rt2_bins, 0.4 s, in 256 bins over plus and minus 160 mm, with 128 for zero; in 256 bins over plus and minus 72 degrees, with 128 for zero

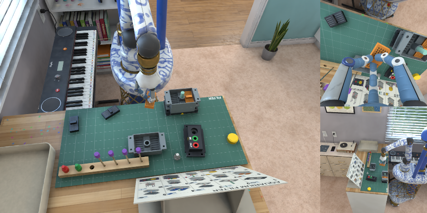R 393 42 167, 1 -2 -100, 24 97 -2, 7, tips 0 -10 144, 11 5 145, -11 5 145. Base. Camera 959 6 873, -59 9 -81, 12 99 2

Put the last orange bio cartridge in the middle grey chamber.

0 100 198 123 129 128 149 255 128 127 129 127 128 128 129 129 128 128 128 128
